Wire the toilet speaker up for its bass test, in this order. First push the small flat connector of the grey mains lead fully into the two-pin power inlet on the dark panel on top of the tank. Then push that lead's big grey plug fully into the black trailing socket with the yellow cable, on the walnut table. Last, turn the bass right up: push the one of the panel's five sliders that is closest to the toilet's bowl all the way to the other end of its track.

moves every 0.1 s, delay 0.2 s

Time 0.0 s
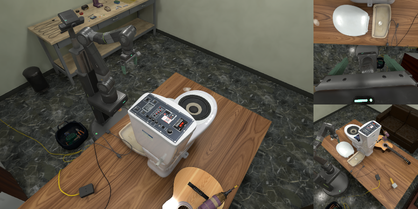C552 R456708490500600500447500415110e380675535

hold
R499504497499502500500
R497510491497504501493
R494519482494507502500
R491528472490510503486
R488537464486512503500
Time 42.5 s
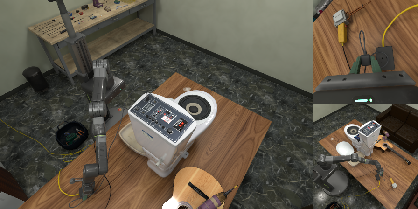C552 R388825316470587461462526589029e409736423

R494500516508500503500
R493495517509500504500
R493496517509500504500
R494498517508500503500
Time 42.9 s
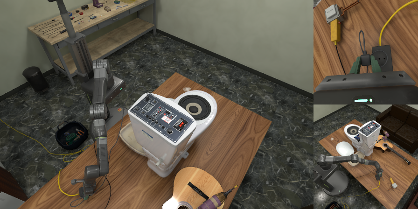C552 R387830320468589467461520590029e408739423

R493498517508501503500
R493498516507501503500
R495498514506500503500
R497497509
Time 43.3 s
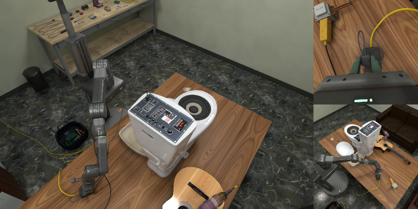C552 R383829327462590480461505592029e408737423

hold
hold
hold
hold
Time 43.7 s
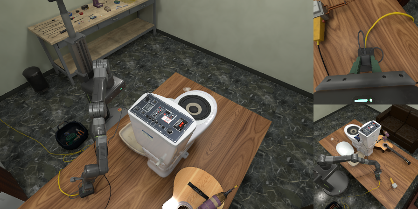C552 R382829330460590483461500592029e408736423

hold
hold
R499499502
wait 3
R494500503
R487501506
R484501510
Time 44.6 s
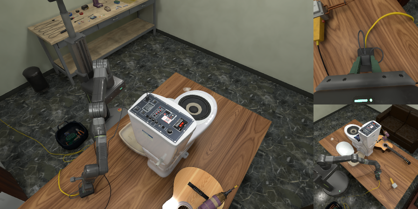C552 R382829330461590483461500592029e408736423

R485500513
R486500516
R486500518
R491499518
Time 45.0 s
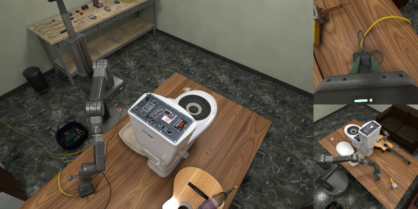C552 R376830333460590483461500592029e405730423

R498498516
R506498509
R513499501
R514499493
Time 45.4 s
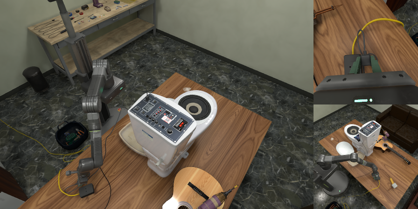C552 R372830340460590483461500592029e403721423

R511498487
R510498484
R510498483
R510498485
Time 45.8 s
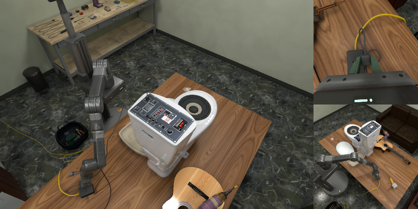C552 R377830338460590483461500592029e406725423

R509498486
R505500492
hold
R499498501
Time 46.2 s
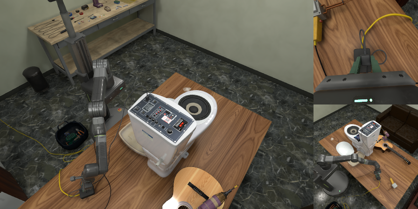C552 R382829331460590484461500592029e408736423

hold
hold
hold
hold
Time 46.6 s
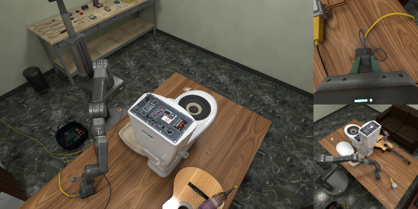C552 R382830330461590483461500592029e408737423

hold
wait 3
R500498501
Re499502500
R500498501e500503499
